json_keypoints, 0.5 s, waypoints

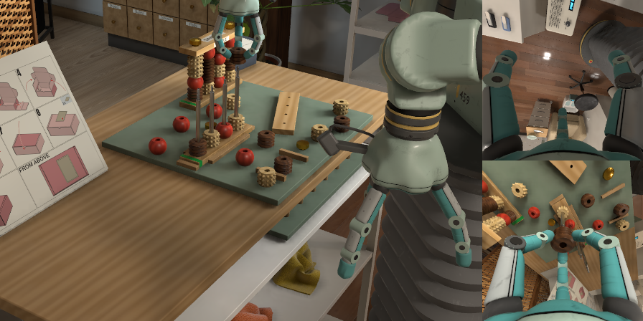R 405 -527 224, 0 0 -100, 21 98 0, 33, tips 0 -24 146, 21 13 145, -21 12 146. L 390 357 310, 0 0 -100, 0 -100 0, 142, tips 0 82 147, 71 -41 147, -71 -41 147. Base. Camera 731 1064 826, -19 -86 -48, -98 19 3
{"right": {"points": [405.2, -527.8, 343.8, 399.2, -553.3, 223.8, 410.6, -501.6, 223.8], "thumb": [0.0, -23.9, 145.9], "index": [21.3, 12.6, 145.4], "middle": [-21.5, 12.4, 145.8]}, "left": {"points": [389.7, 356.8, 430.0, 389.5, 275.8, 309.9, 389.6, 437.9, 310.0], "thumb": [0.0, 82.0, 146.6], "index": [71.1, -41.0, 146.5], "middle": [-71.1, -41.0, 146.5]}, "base": [0.0, 0.0, 0.000]}

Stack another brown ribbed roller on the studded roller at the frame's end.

{"right": {"points": [406.0, -528.6, 276.0, 401.4, -546.7, 156.0, 409.9, -509.7, 156.1], "thumb": [0.0, -10.0, 139.9], "index": [4.4, 2.7, 136.5], "middle": [-3.6, 2.3, 136.9]}, "left": {"points": [390.3, 357.2, 429.7, 390.0, 276.2, 309.7, 390.0, 438.3, 309.7]}, "base": [0.2, -0.1, 0.000]}
